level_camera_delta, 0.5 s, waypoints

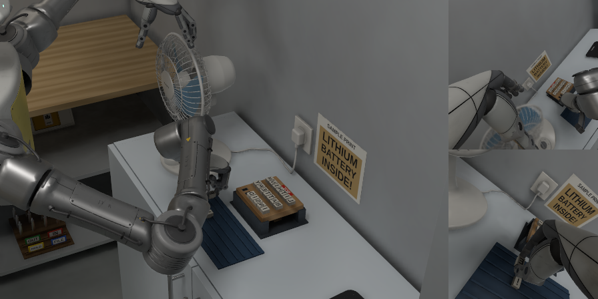R -24 1126 1475, 0 100 0, 89 0 46, 5, tips 16 35 134, 17 66 135, 7 47 73, -11 44 64. L -136 743 1562, 0 100 0, -99 0 -16, 104, tips 9 10 133, 25 -112 135, 6 -113 135, -11 -113 131. Base. Camera 1990, 0 56 83, 100 -1 0

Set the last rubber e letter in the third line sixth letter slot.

R587473507500500500495t501515495i502485495m500501495r500502496 L500500500500500500500 B500500500
